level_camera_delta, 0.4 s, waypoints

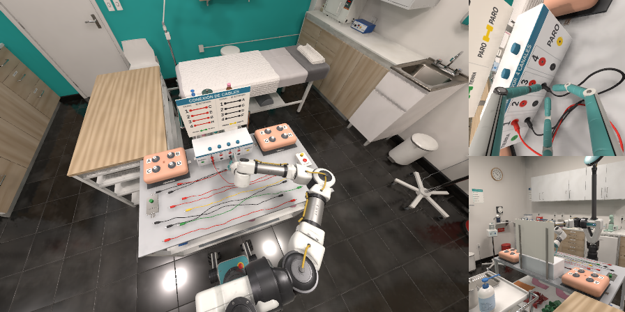R -7 897 554, -15 62 77, 11 79 -61, 26, tips 0 -20 199, 16 11 200, -16 12 199. Base. Camera 968, 0 84 55, 100 0 0

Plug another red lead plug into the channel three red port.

R589450470474548501499t500500500i500499500m499498500 B500500500
